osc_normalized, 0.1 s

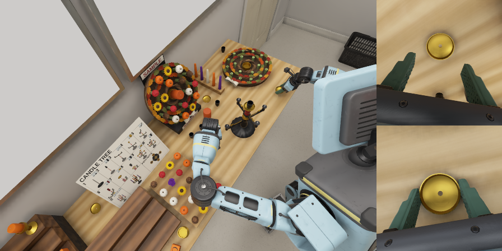R 627 -341 15, 40 15 -91, 33 -94 -1, 57. L 544 279 95, -1 0 -100, 43 90 0, 69. Base. Camera 200 515 1113, 44 -16 -88, -53 -84 -11

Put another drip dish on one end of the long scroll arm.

[-0.005, 0.004, 0.057, 0.000, 0.000, 0.000, 0.15, 0.000, 0.000, 0.000, 0.000, 0.000, 0.000, -0.26, 0.000, 0.000, 0.000]
